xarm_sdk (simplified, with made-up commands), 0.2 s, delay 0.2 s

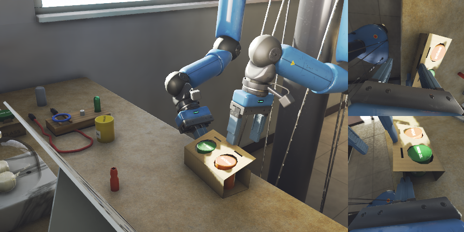R 406 69 20, 7 78 -62, 100 -9 0, 0. L 368 157 88, 16 -2 -99, 98 -8 16, 70. Base. Camera 961 672 499, -53 -74 -42, -82 58 2
right.set_servo_cartesian([406.0, 68.5, 20.2, 179.9, -51.8, 84.7])
right.set_gripper_position(4)
left.set_servo_cartesian([368.1, 157.0, 87.8, 171.0, 0.2, 85.0])
left.set_gripper_position(634)
base.move(0.0, 0.0, 0.0)

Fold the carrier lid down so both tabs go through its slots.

right.set_servo_cartesian([406.0, 68.7, 19.0, 180.1, -51.9, 84.5])
right.set_gripper_position(0)
left.set_servo_cartesian([365.5, 156.9, 81.4, 171.1, 0.2, 85.1])
base.move(-0.1, -0.1, 0.0)
